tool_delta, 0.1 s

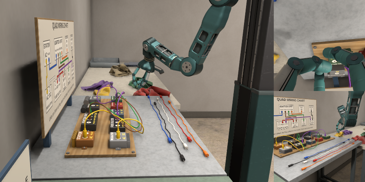R 18 327 1482, -38 92 -3, -47 -22 -86, 14, tips 0 14 134, 14 8 153, -14 8 153. Base. Camera 1310, 1 24 97, 100 -3 0

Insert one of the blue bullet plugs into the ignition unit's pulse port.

R508484504524502484500t500500499i500500500m500500500 B500500500
